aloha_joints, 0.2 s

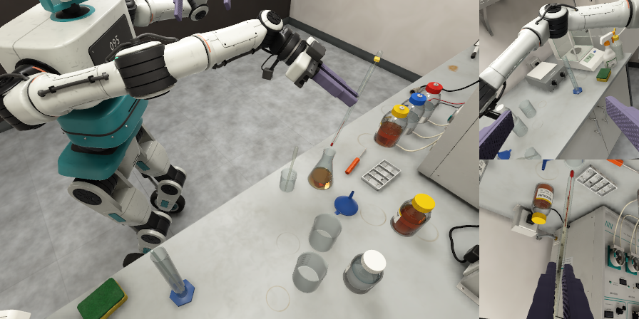R joints 108 2 -109 61 -125 69 -95, 751 -58 338, 83 -22 -51, 25 97 0, 10. L joints 63 54 -15 119 -57 81 -28, 359 112 466, 12 -89 -43, -97 -2 -23, 128. Torso joints 360. Camera 573 -636 747, -11 65 -75, 99 14 -2
[1.101, 0.940, -0.268, 2.076, -0.998, 1.407, -0.487, 1.00, 1.886, 0.041, -1.897, 1.065, -2.179, 1.202, -1.664, 0.08, 0.360]

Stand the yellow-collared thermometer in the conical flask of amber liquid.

[1.101, 0.939, -0.269, 2.076, -0.998, 1.407, -0.486, 1.00, 1.878, 0.041, -1.903, 1.070, -2.188, 1.198, -1.652, 0.06, 0.360]
